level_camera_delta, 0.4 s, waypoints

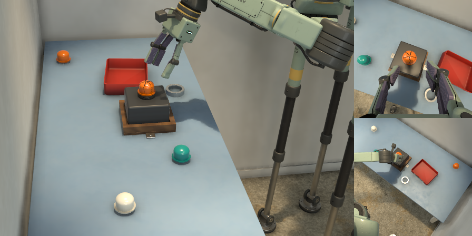R -19 612 1199, -42 89 -16, -49 -7 87, 63. Base. Camera 768, 2 54 84, 100 -4 0

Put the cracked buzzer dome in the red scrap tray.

R488502482487516507500 B500500500
